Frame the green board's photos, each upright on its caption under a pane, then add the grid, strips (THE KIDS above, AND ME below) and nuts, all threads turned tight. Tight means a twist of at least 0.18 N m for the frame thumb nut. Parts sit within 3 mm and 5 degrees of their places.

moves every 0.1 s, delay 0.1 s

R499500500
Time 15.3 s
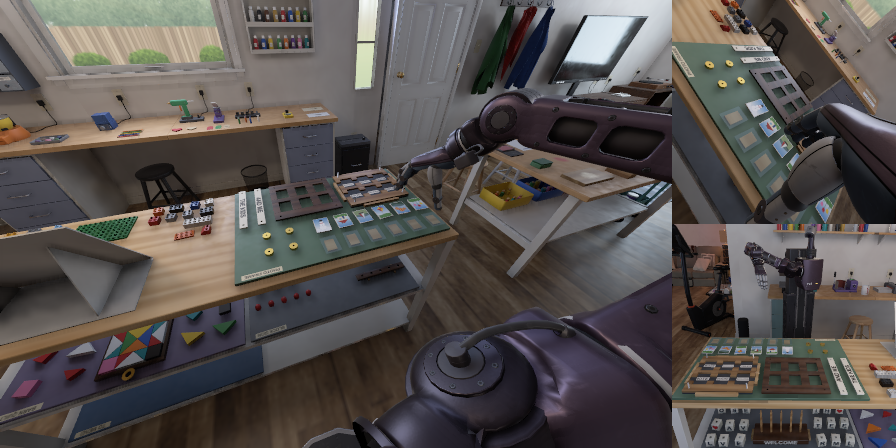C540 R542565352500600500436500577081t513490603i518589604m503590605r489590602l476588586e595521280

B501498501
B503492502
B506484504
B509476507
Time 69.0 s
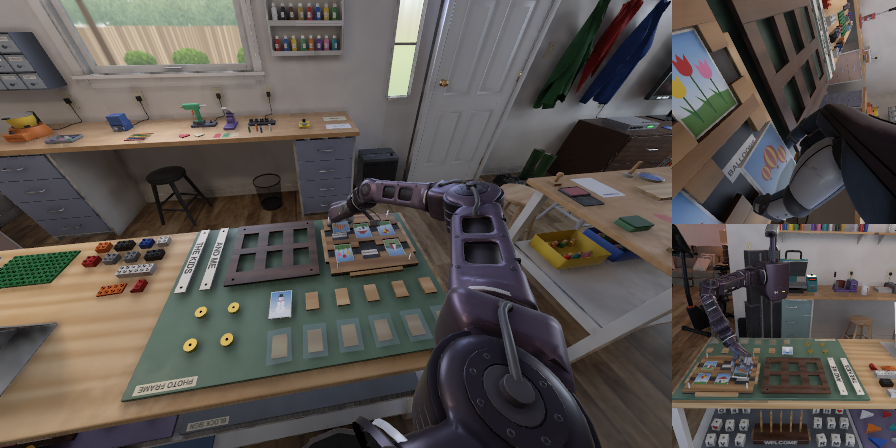C540 R501623395500588548402509484036t512505604i512570605m505536557r492535551l482534546e559558329

R499514498499500501500
R499517498
R499514499
R500510498
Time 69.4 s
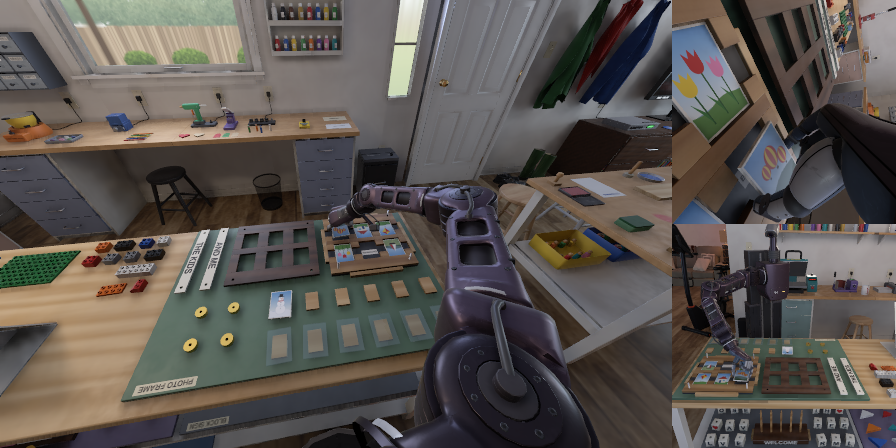C540 R501629395499588547402508484036t512505604i512570605m505536557r492535551l482534546e557561329

R500505499
R500502497
hold
R500499497496500499500
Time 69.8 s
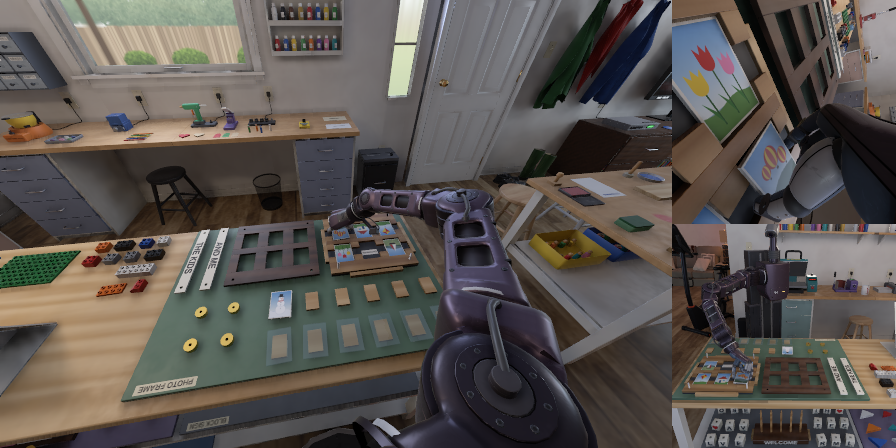C540 R501631394499588547402508484036t512505604i512570605m505536557r492535551l482534546e557562329

R499499499492500499500
R497500500493500499500
R497501499t501505501
R498501499499500502500
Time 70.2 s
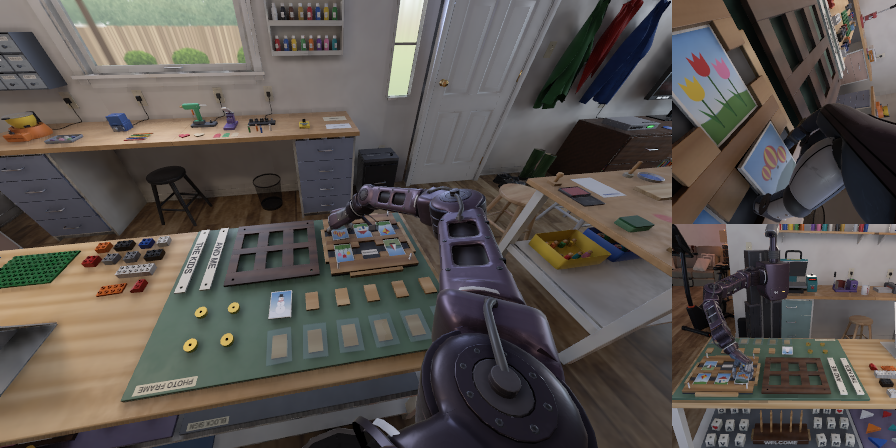C540 R501631394500592540402508483036t512505604i512570605m505536557r492535551l482534546e554563331

R500501499499500504500
R501501499499500506500
R501501499500500506500
hold
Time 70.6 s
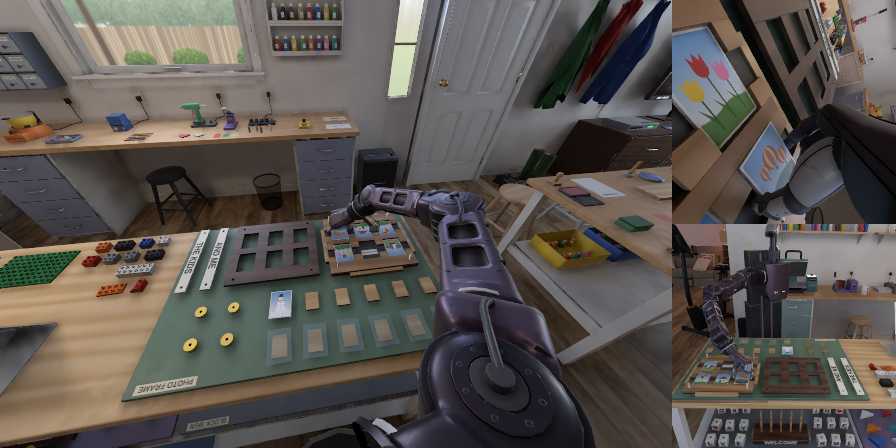C540 R501631394494592539401501483036t513505605i512570605m505536557r492535551l482534546e555565330

R500500500
hold
hold
hold
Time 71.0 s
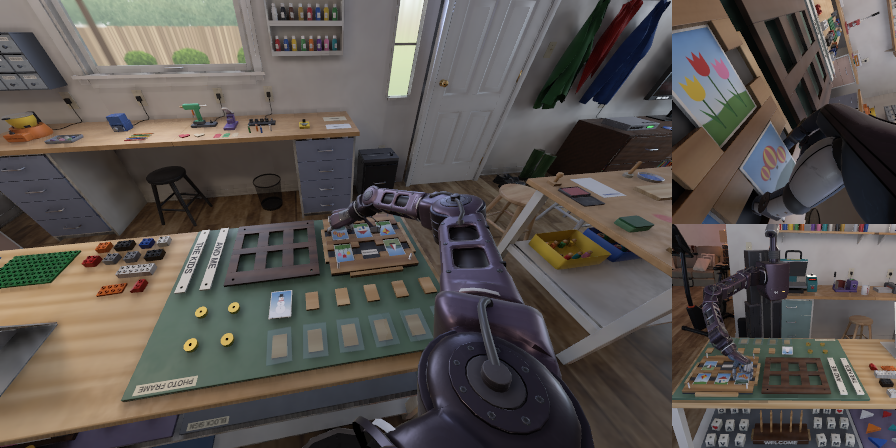C540 R501631394493592539401500483036t513505605i512570605m505536557r492535551l482534546e555565330

Rt500502500i500498500
Rt500499500i500499500
Rt500498500i500502500
Rt500496500i500504500
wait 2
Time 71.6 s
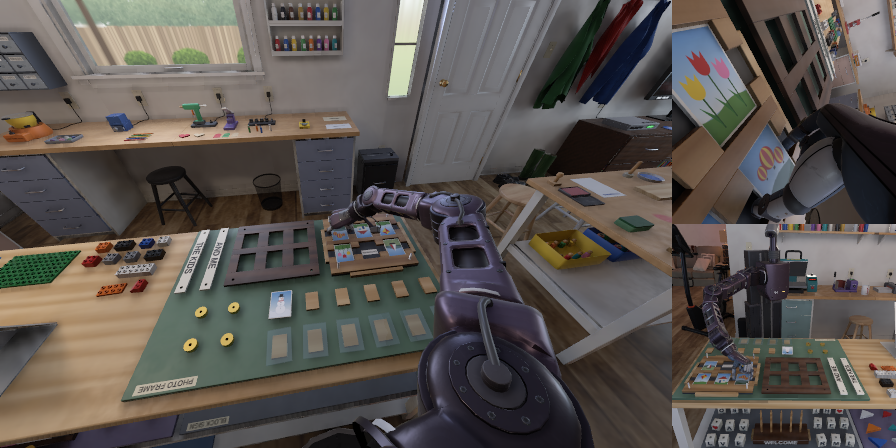C540 R501632394493592539401500483041t512501605i512573605m505536557r492535551l482534546e555565330

hold
Rt501499500
R499494498i500501500
R499483498
R500474499t500501500i500504500m500500501r500500501l500500501e506484500
R500470499t500502500m500500503r500500502
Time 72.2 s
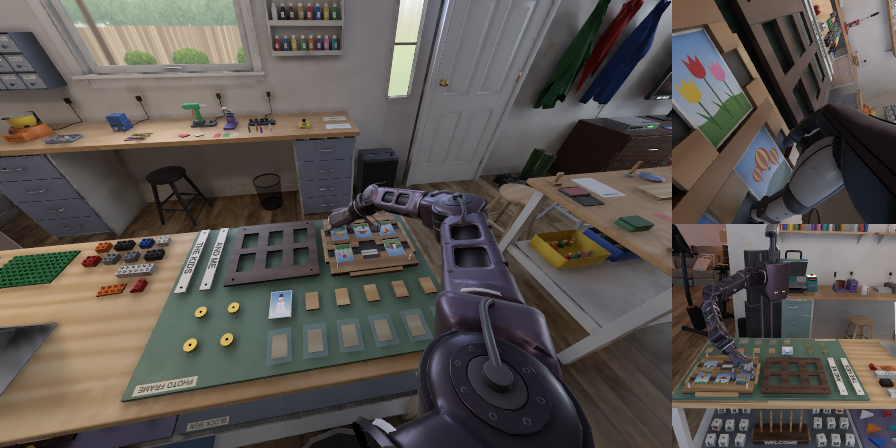C540 R500628394493592539401500483043t513500605i512574605m505536557r492535551l482534546e557562330

R500470499m500500504
R500471499r500500502l500500501
R500477499m500500502l500500501
R499487499r500500502l500500501
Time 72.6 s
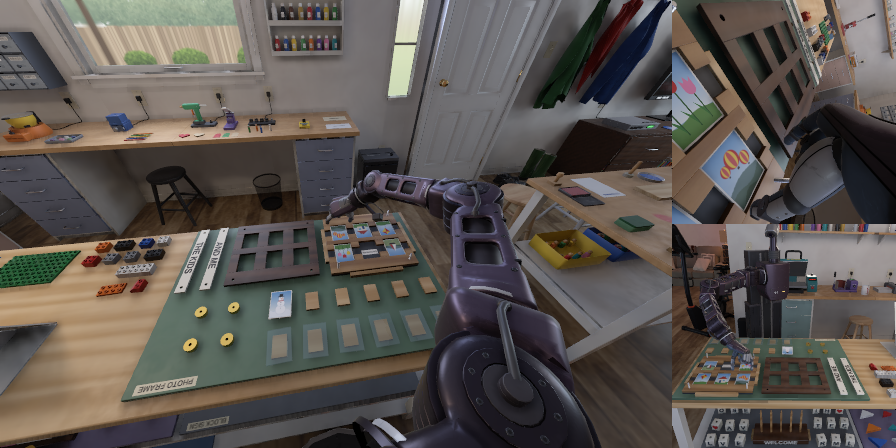C540 R501616394493592539401500483043t513501605i512578605m505536561r492535553l482534548e559557329

Rl500500501
hold
Rt500499500r500499501
Rl501500501
Rl501499501 B501507500
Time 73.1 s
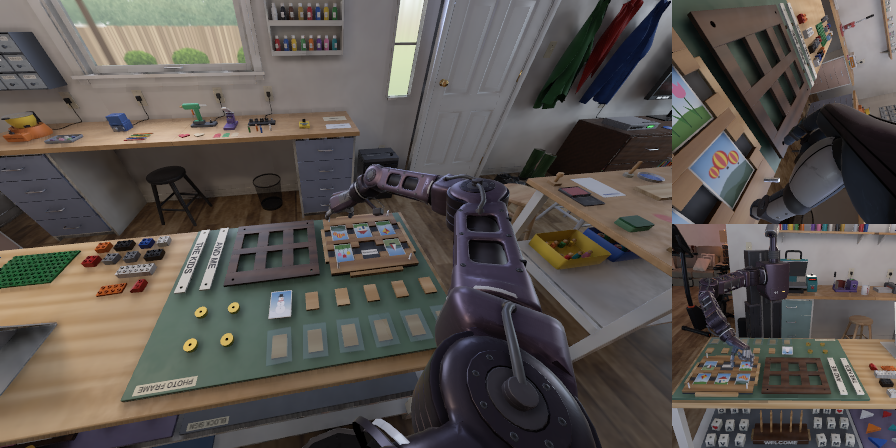C540 R501615394493592539401500483043t513501605i512578605m505536562r492534555l481534549e559556329

B503520500
B506535500
B508548500
B509557499
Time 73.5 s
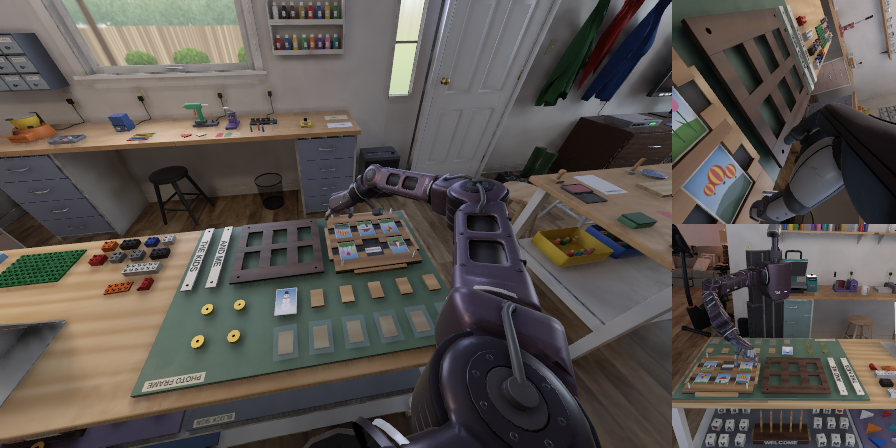C541 R499615394493592539401499483044t513500605i512578605m505536562r492534556l482533550e555556327

B509560499
R501500499 B509560499
B509556500
B507547500
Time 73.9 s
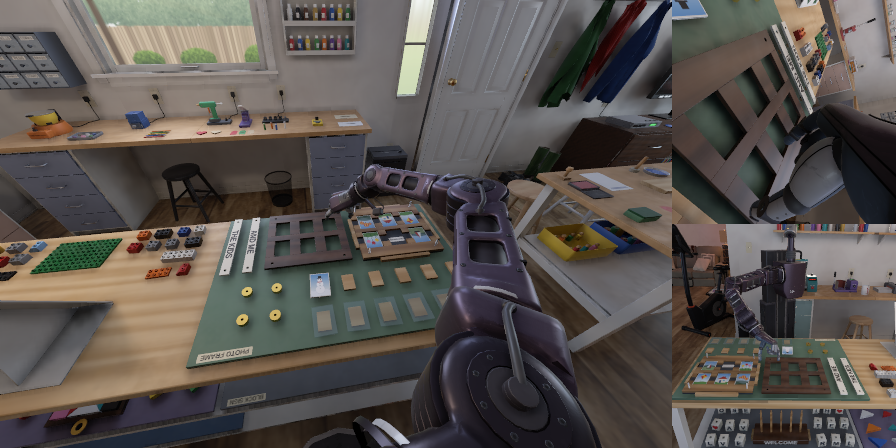C540 R501615394493592539401500483044t513500605i512578605m505536562r492534556l482533550e557556328

B505535500
B503521499
hold
hold
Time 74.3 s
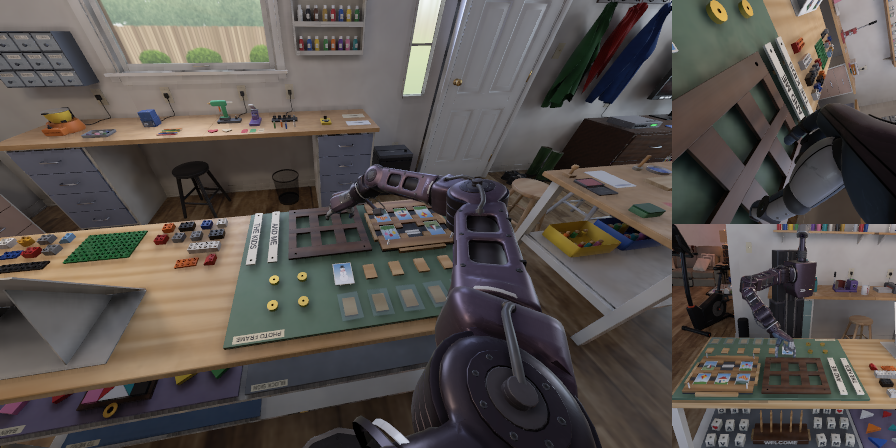C540 R501615395493592539401500483044t513500605i512578605m505536562r492534556l482533550e561557330

hold
hold
R497498497500500500500
hold
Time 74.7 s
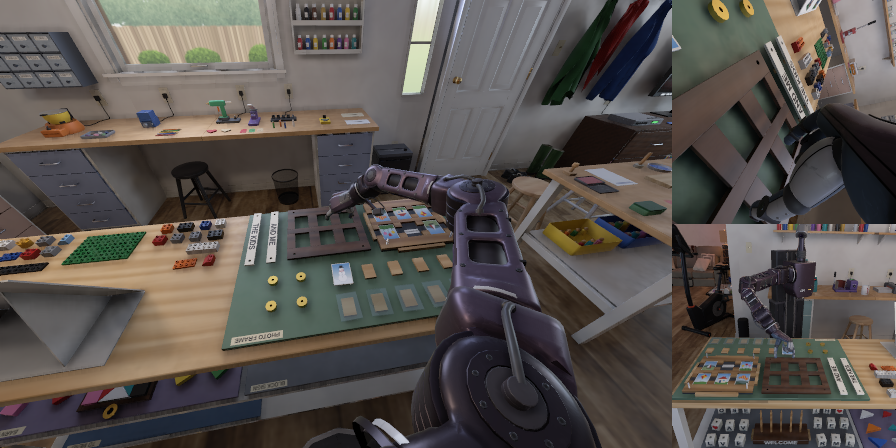C540 R500615394493592539401500483044t513500605i512578605m505536562r492534556l482533550e559556329

hold
hold
R500499488496500499500
R501499476490501498500
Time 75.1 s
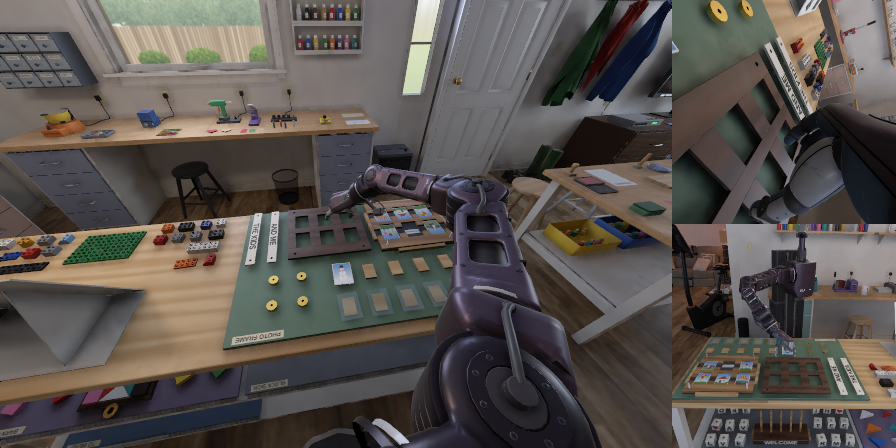C540 R500615394493592538401499483044t513500605i512578605m505536562r492534556l482533550e560556329

R503502461484501497500
R503506450479501497500
R504511444476501497500
R504514443476501497500
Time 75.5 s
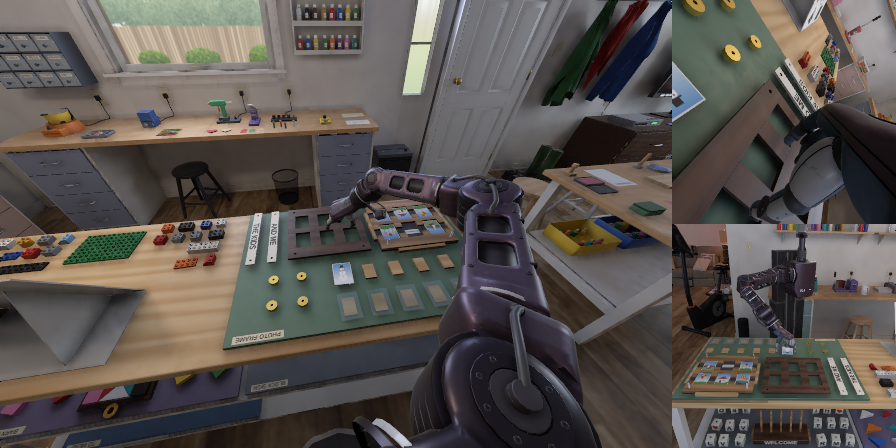C540 R502617378497599517401500485044t513500605i512578605m505536562r492534556l482533550e566555326

R504516443476501496500
R503516447477501497500
R502516461483501498500
R501515477490501499500
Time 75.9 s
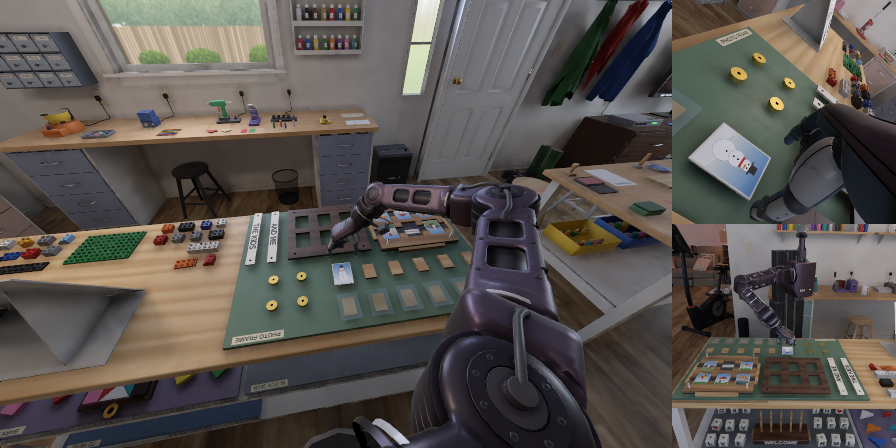C540 R504623355502599486401500486044t513500605i512578605m505536562r492534556l482533550e569557324

R500510490495500499500
hold
hold
hold
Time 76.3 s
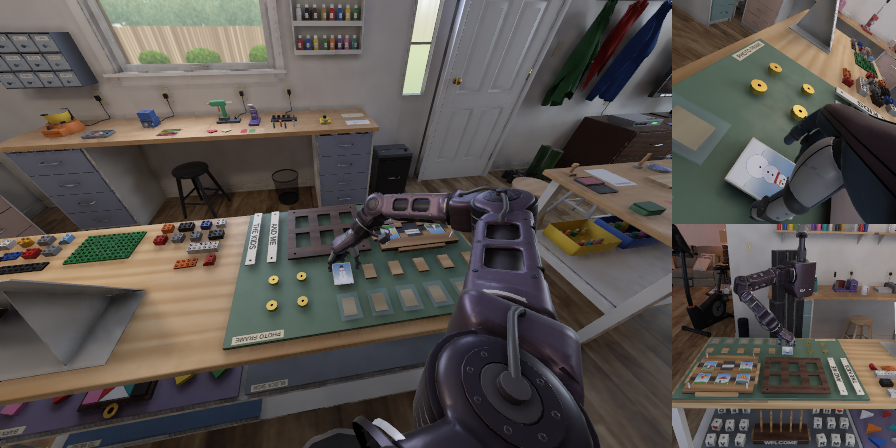C540 R504627352503598479401500486044t513500605i512578605m505536562r492534556l482533550e569558324

R498503500e497499502
R497508500e495499503
R497513500
R498516500
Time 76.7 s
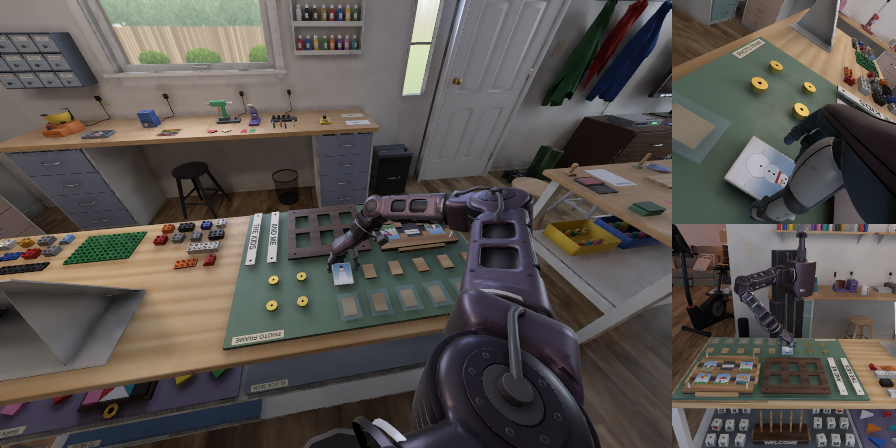C540 R504630352503598479401500487044t513500605i512578605m505536562r492534556l482533550e567558325

R499512499
hold
hold
R500499499
hold
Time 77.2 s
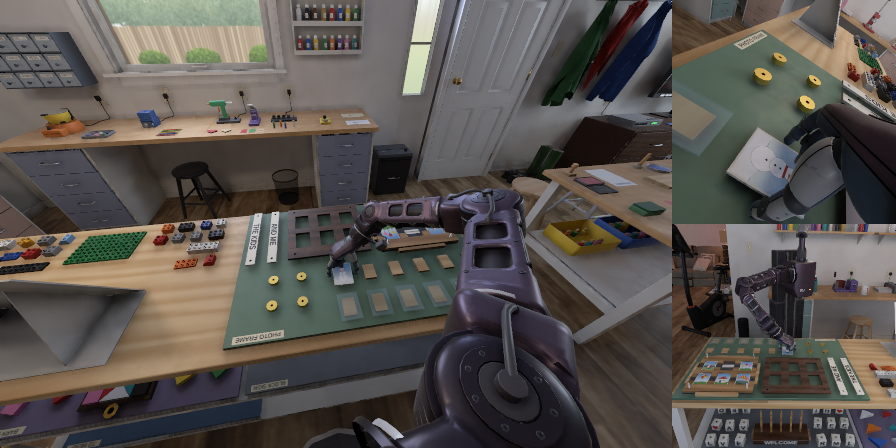C540 R504633352503598479401500486044t513500605i512578605m505536562r492534556l482533550e566559326

Rt500510500i501490500
hold
Rt500504500i500501500
Rt500501500i500499500m500500499r500500499l500500499
R499498499i500497500m500500498r500500498l500500498
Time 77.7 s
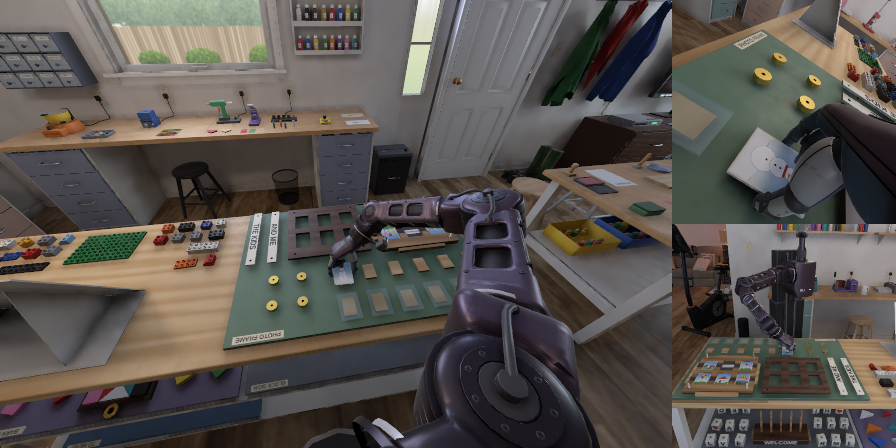C540 R504633352503598479401500486036t513506605i512574606m505536562r492534555l482533550e566559325

R499496499t500501500m500500497r500500497
R500491499t500503500i500496500l500500498
R500485499t500504500m500500498r500500498l500501498
R501478500500502500500r500501498
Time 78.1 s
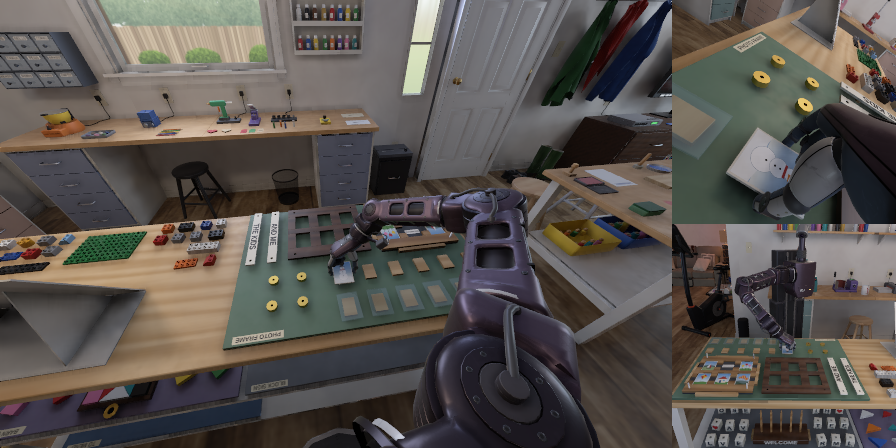C540 R504630352503598479401500487035t512506605i512572605m505536559r492534553l482533547e567558325

R503474502500506500500m500501499
R510476507500514501500
R517483511499524501500m500500499
R524491515499531501500
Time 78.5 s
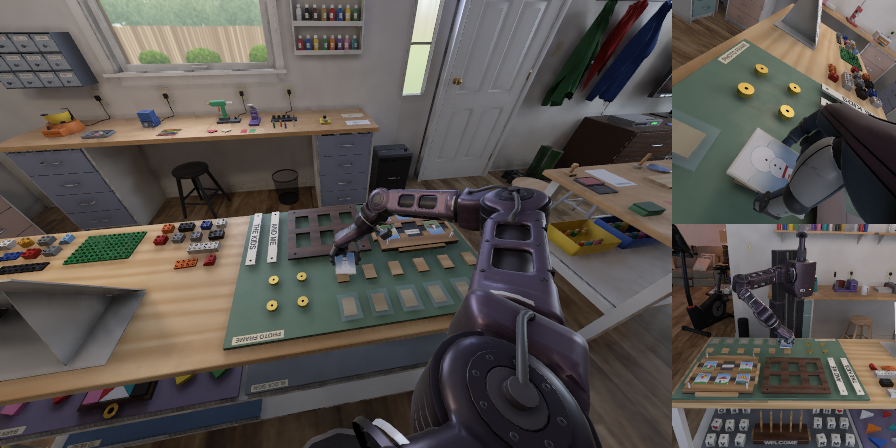C540 R507621355498598479400499505036t512506605i512572605m505537558r492534551l482534546e574556321

R526496518499534501500
R526498518500536501500
R525500518500536501500
R526500517500536502500
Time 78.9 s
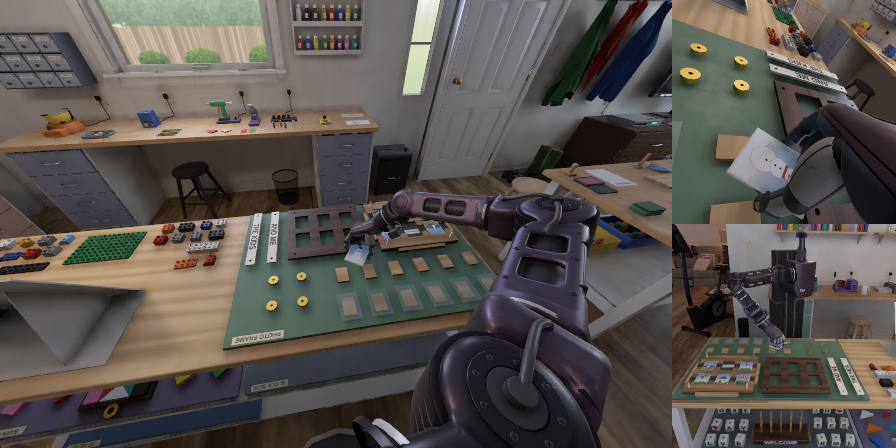C540 R517620362487597482414498550035t512506605i512572605m505537557r492534551l482534546e583555312

R526500517500536502500
R525499517500536501500e513500484
R525499517500536501500e510501486
R524499518501536501500e507501489
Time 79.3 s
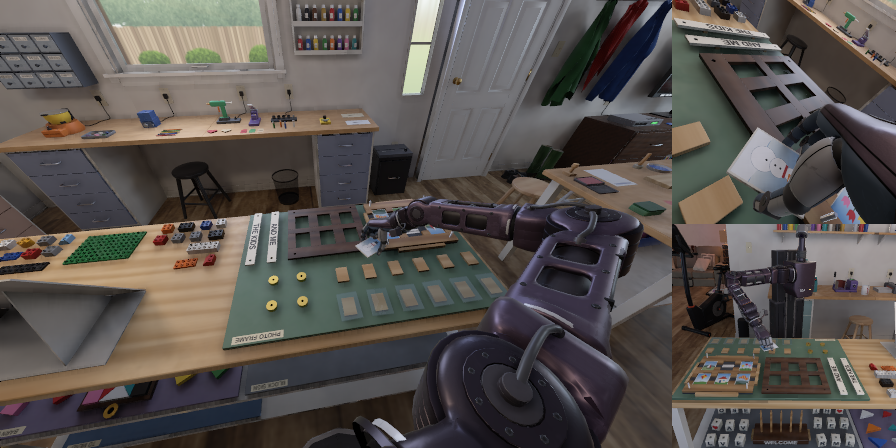C540 R528620371477597492453497588035t512506605i512572605m505537557r492534551l482534546e589555306

R525499518501537501500e505500492
R525500518501537501500e502501496
R525500518501537501500e500502499
R524500518501536501500e497503503
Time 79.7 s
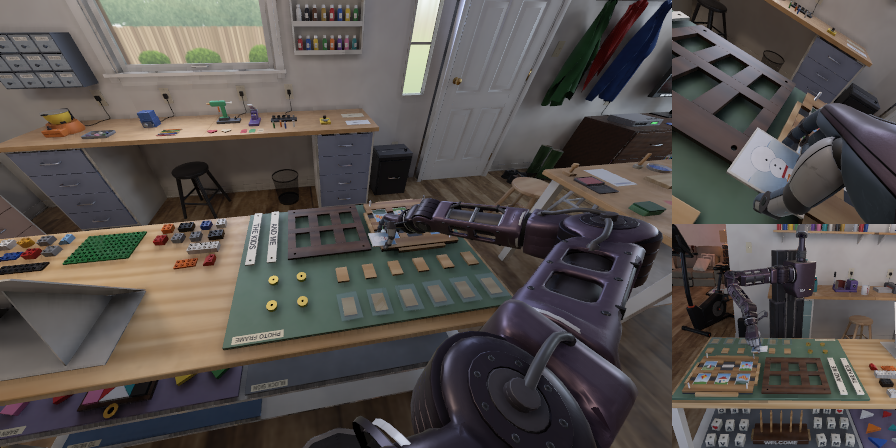C540 R537620378475597503494496600035t512506605i512572605m505537557r492535551l482534546e590555304

R525500518501537501500
R525499518502537501500
R524499517502537500500
R523499517501536500500
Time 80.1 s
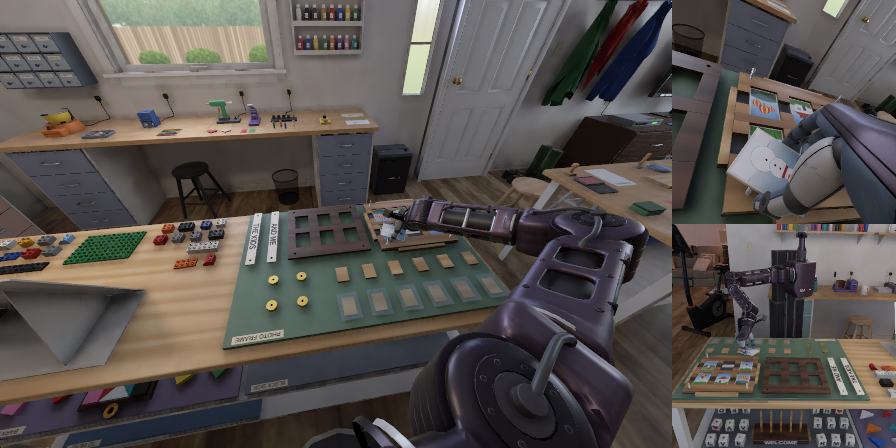C540 R547620385478596517543494590035t512506605i512572605m505537557r492535551l482534546e588556307

R523500518501536500500
R524500518501536500500
R523500518501537499500
R523500518501536499500
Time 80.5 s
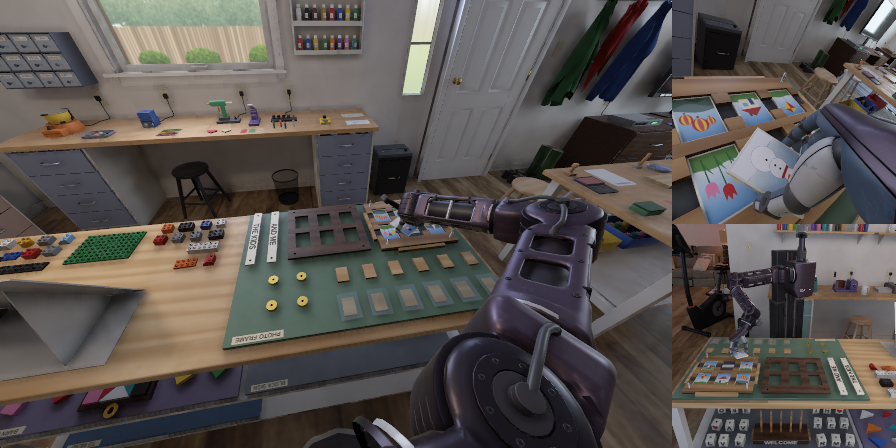C540 R557620393489596526580493559035t512506605i512572605m505537557r492535551l482534546e580556315

R522500518501536499500
R519502515501531499500
R514506510501523499500e473502520
R508507506501513499500
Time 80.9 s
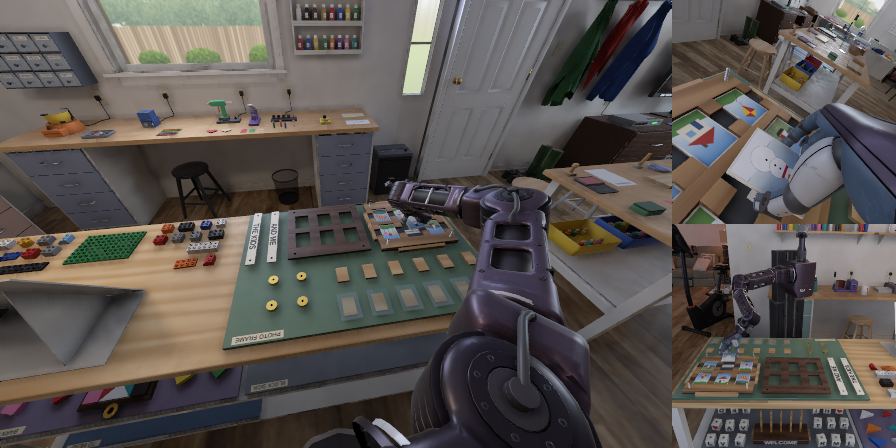C540 R566621399501596529597492521035t512506605i512572605m505537557r492535551l482534546e569556324

R503503502501506499500
R500501499
hold
hold
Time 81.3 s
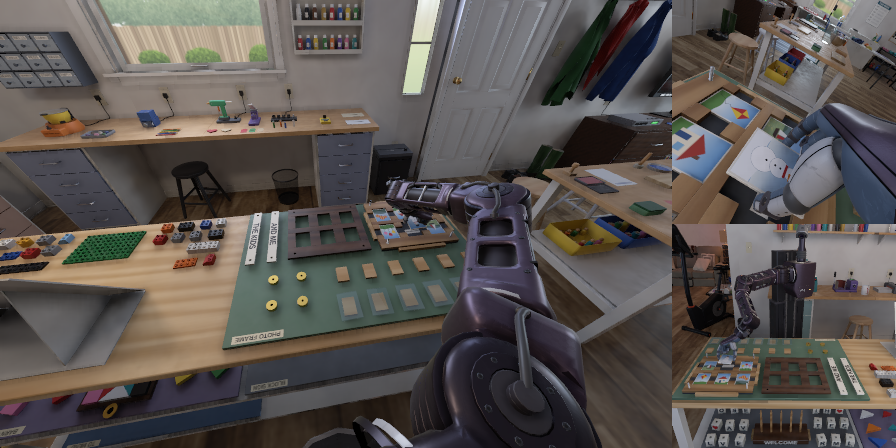C540 R566622400504595530598491516035t512506605i512572605m505537557r492535551l482534546e567556325

R500507500
R500514500499500500500
R499516499
R499514499
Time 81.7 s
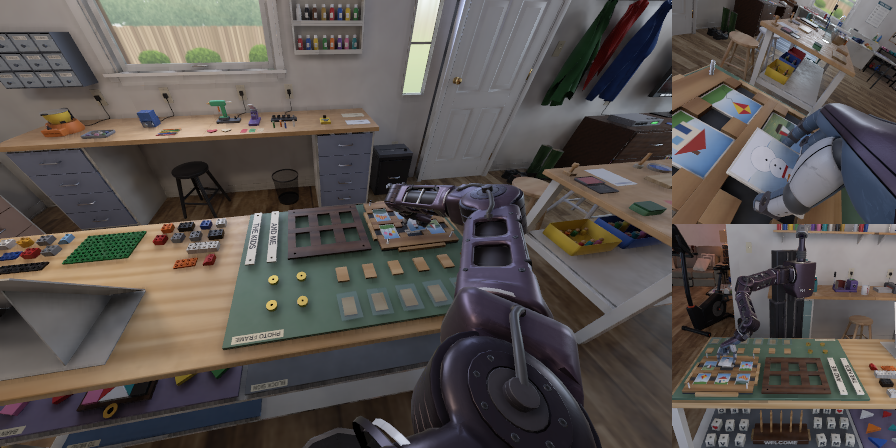C540 R567627400504596529598492516035t512506605i512572605m505537557r492535551l482534546e565558326

R499510499
R500506499
R499502497
R500500496
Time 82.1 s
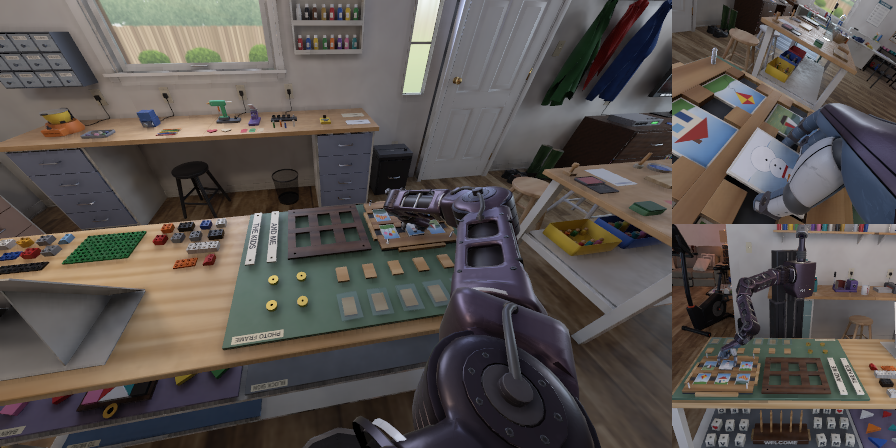C540 R567630400504596529598492516035t512506605i512572605m505537557r492535551l482534546e564559327

R500499498496500499500
R499500500492500499500
R497501500
R497500499497500500500
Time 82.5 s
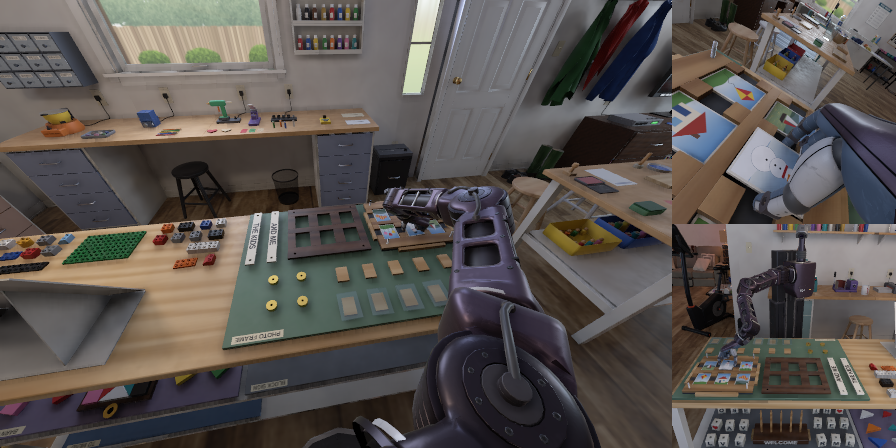C540 R566630400504597522598492516035t513507605i512572605m505537557r492535551l482534546e561560328

R498500499499500502500
R499501500499500504500
R500501500499500506500
R501502500500500505500
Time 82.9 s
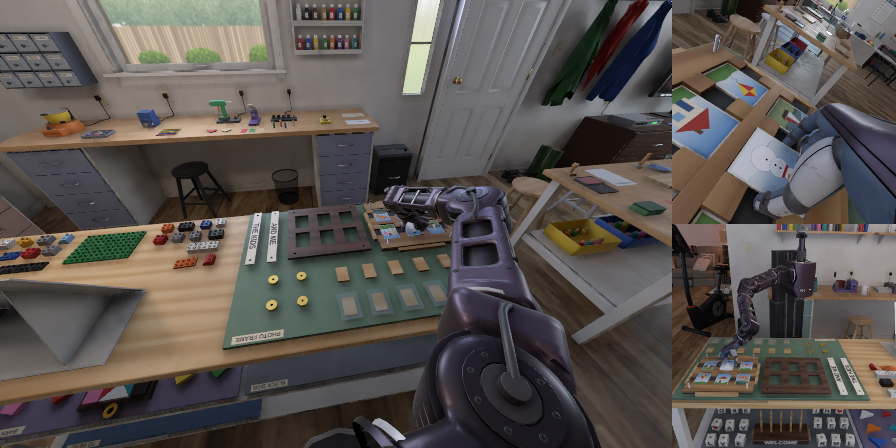C540 R566631400500598521599497516035t512507605i512572605m505537557r492535551l482534546e562560328

R501501499500500504500
hold
R500500499500500500500
hold
